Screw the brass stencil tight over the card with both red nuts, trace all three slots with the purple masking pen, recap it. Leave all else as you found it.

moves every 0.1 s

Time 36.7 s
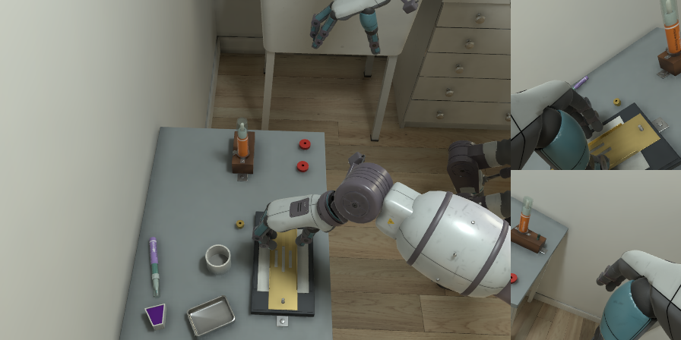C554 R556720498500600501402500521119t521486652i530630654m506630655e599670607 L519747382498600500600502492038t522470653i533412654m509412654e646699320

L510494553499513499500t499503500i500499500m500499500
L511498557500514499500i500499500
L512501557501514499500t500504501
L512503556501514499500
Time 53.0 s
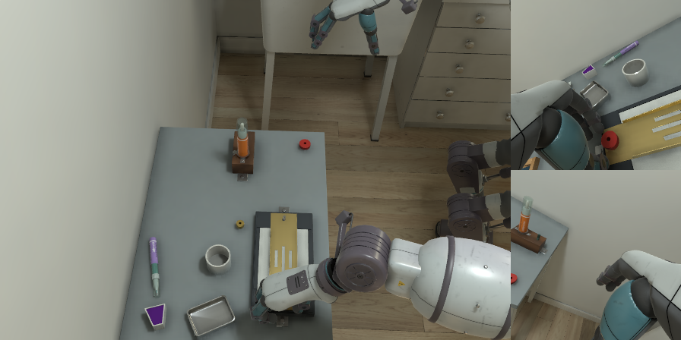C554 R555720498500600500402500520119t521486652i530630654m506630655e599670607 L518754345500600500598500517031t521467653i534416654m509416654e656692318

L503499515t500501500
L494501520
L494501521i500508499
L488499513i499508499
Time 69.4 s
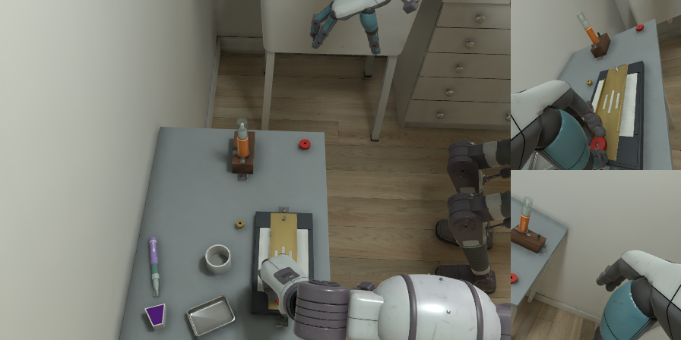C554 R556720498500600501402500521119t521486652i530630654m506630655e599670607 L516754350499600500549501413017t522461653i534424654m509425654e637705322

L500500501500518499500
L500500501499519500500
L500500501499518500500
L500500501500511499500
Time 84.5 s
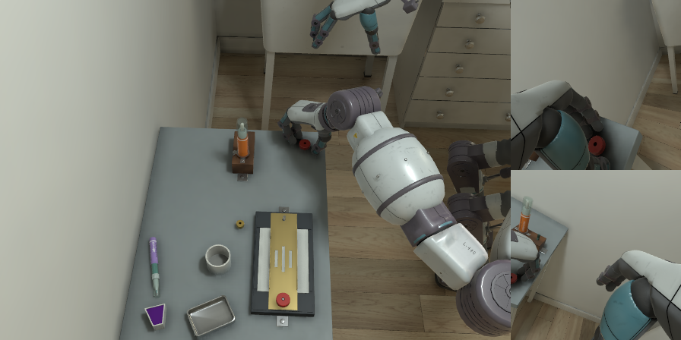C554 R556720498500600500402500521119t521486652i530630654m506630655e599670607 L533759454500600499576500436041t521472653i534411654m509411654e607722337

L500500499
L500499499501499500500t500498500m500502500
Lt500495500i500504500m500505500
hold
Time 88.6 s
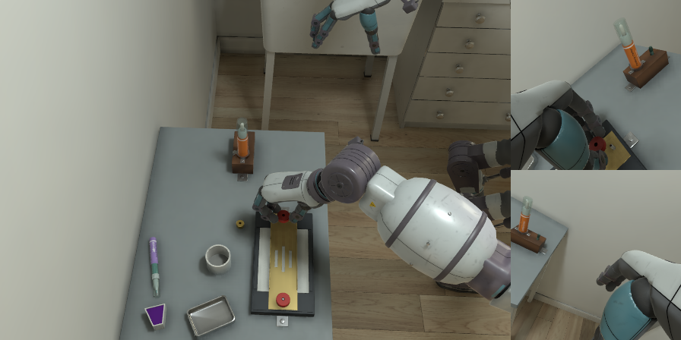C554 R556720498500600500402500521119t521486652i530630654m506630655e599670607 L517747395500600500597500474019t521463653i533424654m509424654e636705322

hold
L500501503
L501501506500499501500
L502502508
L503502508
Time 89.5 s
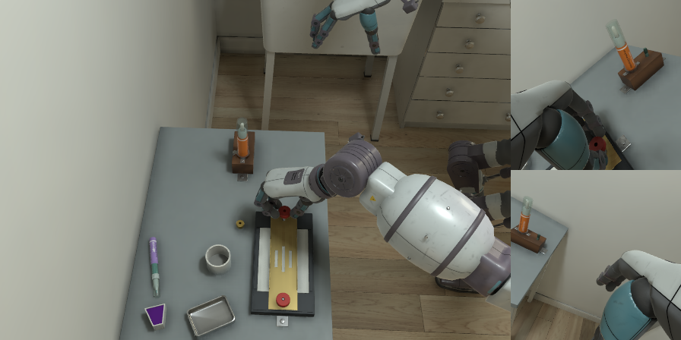C554 R556720498500600500402500521119t521486652i530630654m506630655e599670607 L518749399500600500597500475019t521463653i533424654m509424654e635706322

hold
L501501499
L500503500
L500505500
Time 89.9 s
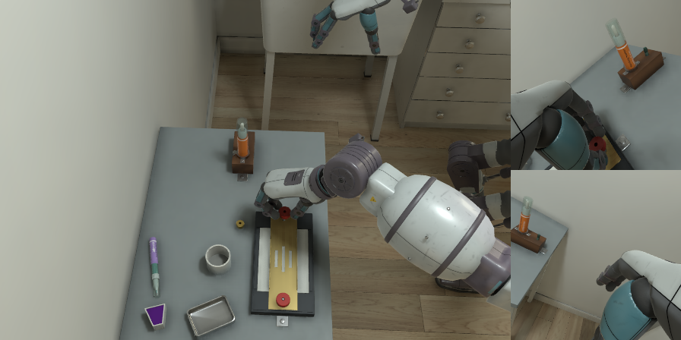C554 R556720498500600500402500521119t521486652i530630654m506630655e599670607 L518750399499600500597501475019t521463653i533424654m509424654e635706322

L500505500
L500505500
L500505500
L500505500
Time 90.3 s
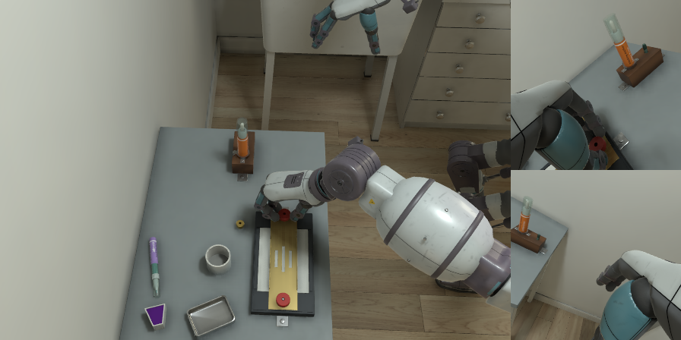C554 R556720498500600500402500521119t521486652i530630654m506630655e599670607 L518752399500600500597500475019t521463653i533424654m509424654e636706322

L500504500
L500503500
hold
Lt499491498m500505498
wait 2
L500500500
L500501500
hold
L500502500
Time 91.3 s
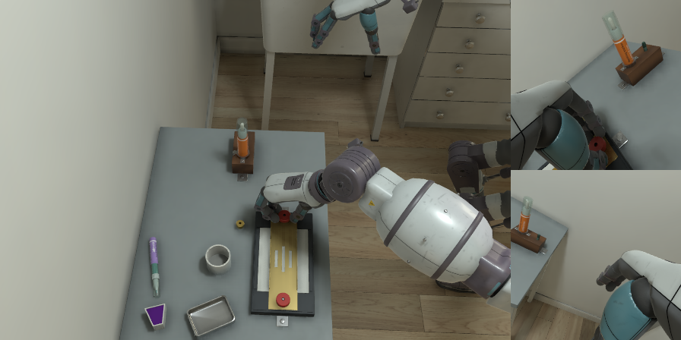C554 R556720498500600500402500521119t521486652i530630654m506630655e599670607 L518753399499600500597501475019t521463653i533424654m509424654e636706322

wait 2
Lt499493498i500503499m500504498
Lt500497500i500501500m500501500
Lt500501500i500499500m500499500
hold
Lt500501500i500499500m500499500
Lt500501500i500499500m500499500
Lt500503500i500496500m500497500
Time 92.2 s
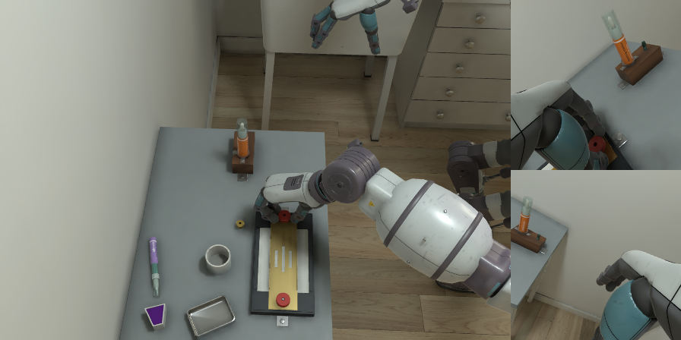C554 R556720498500600500402500521119t521486652i530630654m506630655e599670607 L518754399500600500597500475023t521465653i534422654m509422654e636706322

Lt500505500i500496500m500495500
Lt500503500i500496500
Lt500501500i500497500m500496500
Lt500499500m500498500
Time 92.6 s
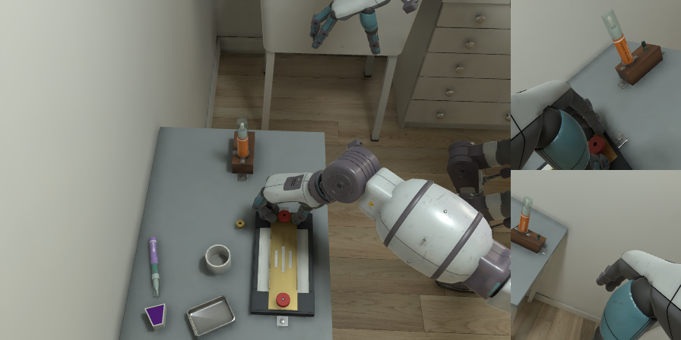C554 R556720498500600500402500521119t521486652i530630654m506630655e599670607 L518754399500600500597500475032t521469653i534417654m509417654e636706322

L499499497
L499499494500501499500
hold
L500500498
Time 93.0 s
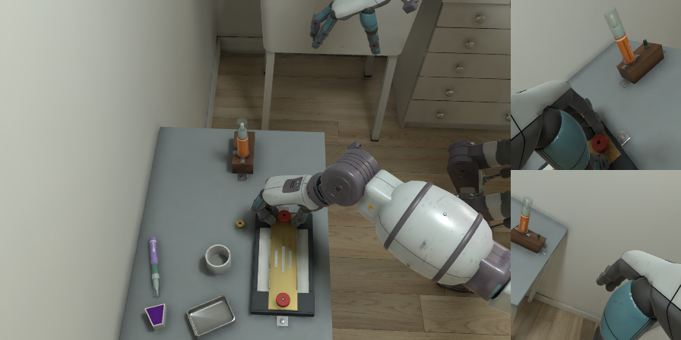C554 R556720498500600500402500521119t521486652i530630654m506630655e599670607 L518754397500600500597500474032t521468653i534417654m509416654e636706322

hold
hold
L505499500500499500500i500499500
L510499502
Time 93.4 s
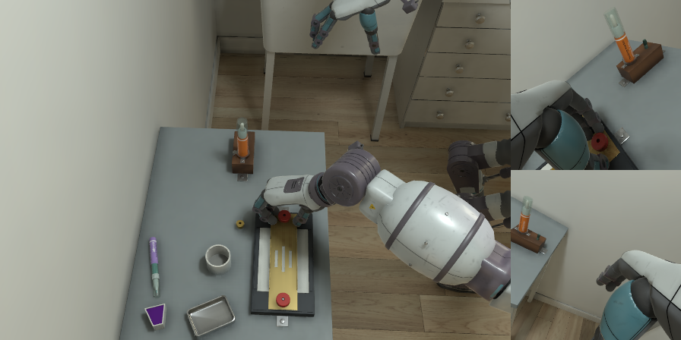C554 R556720498500600500402500521119t521486652i530630654m506630655e599670607 L519753397500600500597500475033t521468653i534415654m509416654e637705322

L509499507
L507499513i500502500
L509500518i500503500
L508501519m500505499
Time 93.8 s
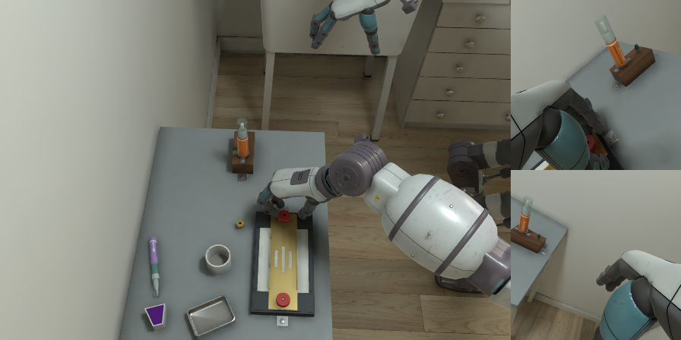C554 R556720498500600500402500521119t521486652i530630654m506630655e599670607 L522753402500600500597500475036t521468653i534416655m509409656e637705322

L489500513m500508498
L471500504m499508498
L478501494m500503499
L496501486m500499500
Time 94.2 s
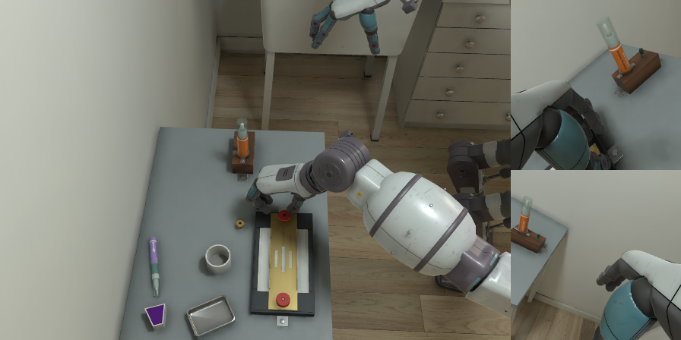C554 R555720498500600500402500521119t521486652i530630654m506630655e599670607 L515753403501600500597499475032t525470654i534416655m509418654e629710325

L502499481m500498501
L500500480
L507501486500500501500t494496499
L517502495t494494499
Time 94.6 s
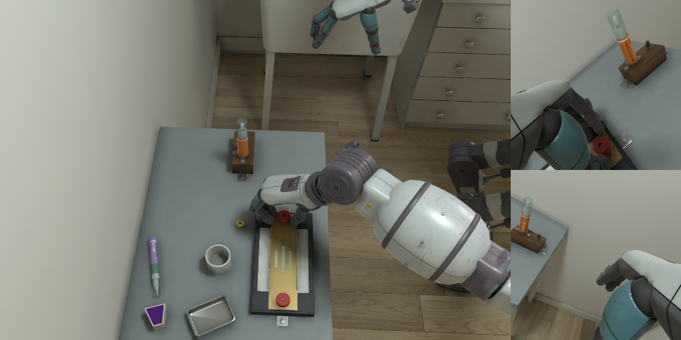C554 R556720498500600500402500520119t521486652i530630654m506630655e599670607 L518753397500600500597500475033t521469653i534416655m509416655e635706323

L517500506t498497499
L510499514t501500500
L509500518
L508501518m501505498
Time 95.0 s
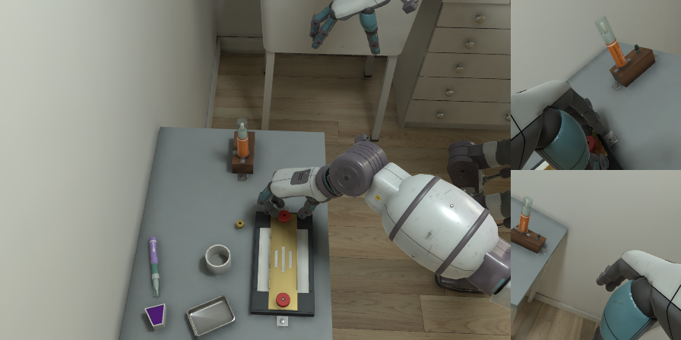C554 R556720498500600500402500521119t521486652i530630654m506630655e599670607 L522753402500600500597500475035t521468653i534416655m509410656e637705322

L489500512m501508498
L471500504m500508498
L478501494m500503499
L496501486m500499500
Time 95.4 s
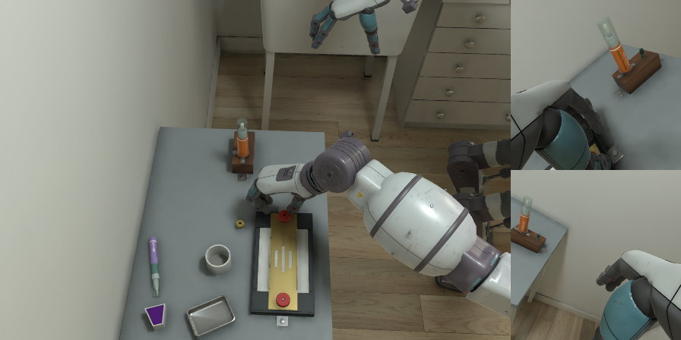C554 R555720498500600500402500521119t521486652i530630654m506630655e599670607 L515753403501600500597500475032t525470654i534416655m509418654e630710325

L502499481
L500500481t494498500
L507501486t493496499
L517502495t494494499
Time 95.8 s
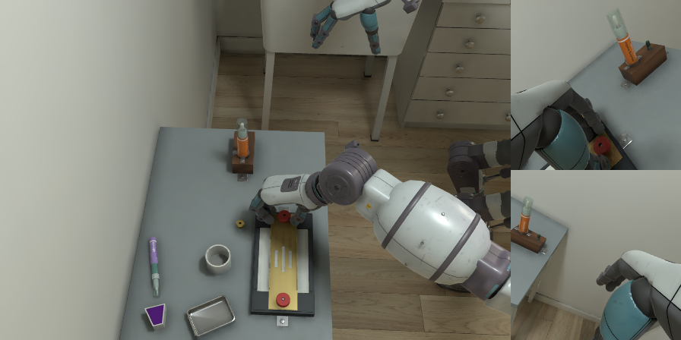C554 R556720498500600500402500520119t521486652i530630654m506630655e599670607 L518753397500600500597500475033t520469653i534416655m509416654e635707323

L517500506t498497499
L510498514t501500500
L509500518t502501500
L508501518m500505499
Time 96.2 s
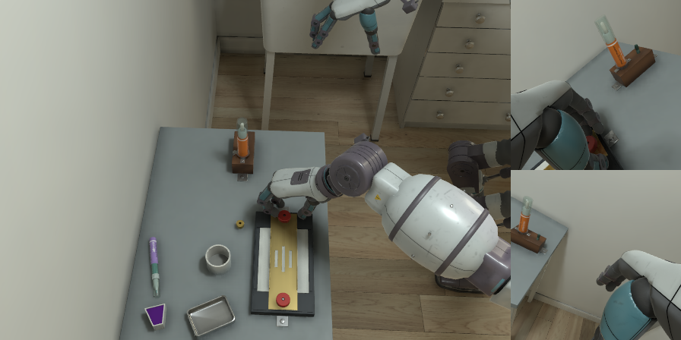C554 R556720498500600500402500521119t521486652i530630654m506630655e599670607 L522753402500600500597500475035t521468653i534416655m510410656e637705322

L489501512m500508498
L471500504m499508498e471518510
L478501494m500503499
L496500486m500499500
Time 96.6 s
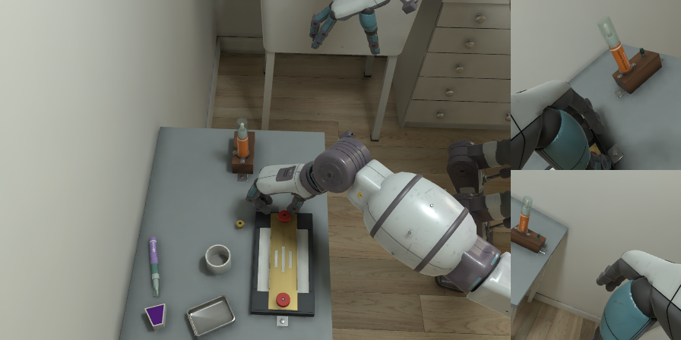C554 R555720498500600500402500521119t521486652i530630654m506630655e599670607 L515754403501600500597500475033t525470654i534416655m509418654e630710324

L503499481
L500499481t494497500
L507500487t494496499
L517502495t495494499
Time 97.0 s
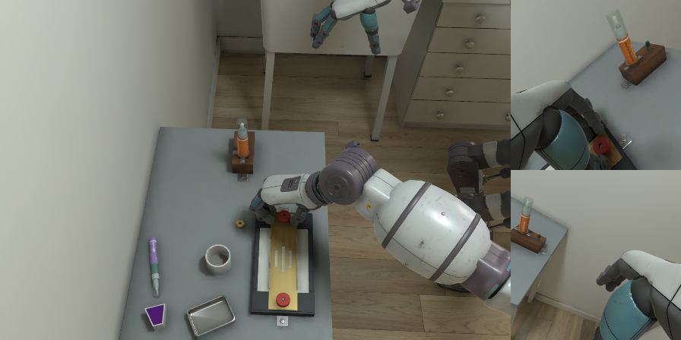C554 R556720498500600500402500520119t521486652i530630654m506630655e599670607 L518753397500600500597500475032t521469653i534416655m509416654e635706323

L516501506t498497499
L510499514t501500500
L509500518
L508501518m500505499
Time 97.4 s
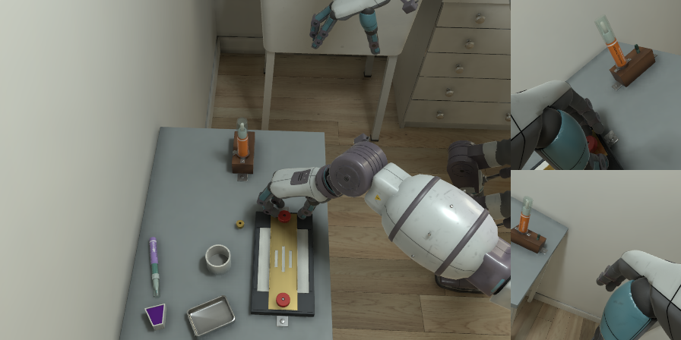C554 R556720498500600500402500521119t521486652i530630654m506630655e599670607 L522753402500600500597500475034t521468653i534416655m509410655e637705322

L490500512m500507499
L471500504m500507499
L478501494m500503499
L497501486m500499500
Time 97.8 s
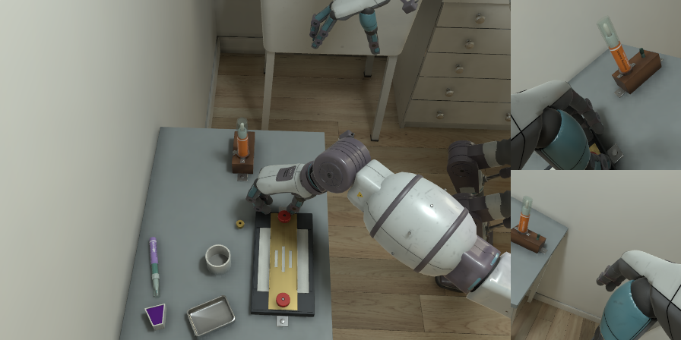C554 R555720498500600500402500521119t521486652i530630654m506630655e599670607 L515754403501600500597500475032t525469653i534416655m509417654e630710325

L509499481
L509499481
L504500487t495498499
Lt499499500
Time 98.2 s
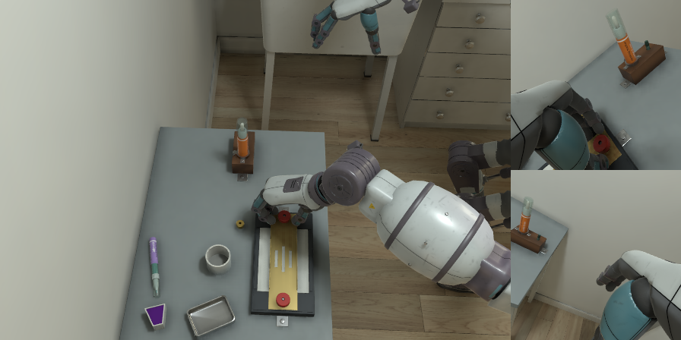C554 R556719497500600500402500520119t521486652i530630654m506630655e599670607 L518753397500600500597500475032t521468653i534416655m509416654e636706322

hold
hold
hold
hold
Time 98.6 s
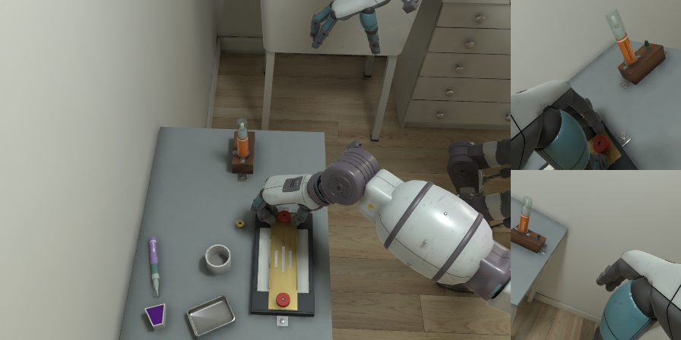C554 R556720498500600500402500521119t521486652i530630654m506630655e599670607 L518753397500600500597500475032t521468653i534416655m509416654e636706322

L506500500
L510501501
L509500506
L507500513
